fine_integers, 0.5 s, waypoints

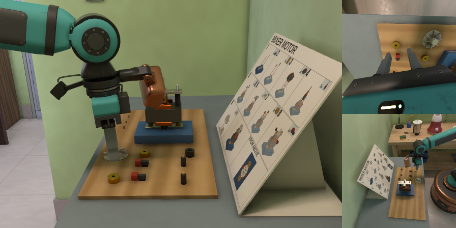R 603 104 78, 6 1 -100, -16 99 0, 43. Camera 691 -532 379, 5 94 -34, 100 -6 -3
60252,10357,7769,-2422,30746,146,4271

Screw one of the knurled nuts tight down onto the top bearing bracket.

59897,9399,3166,-2548,31329,0,4271
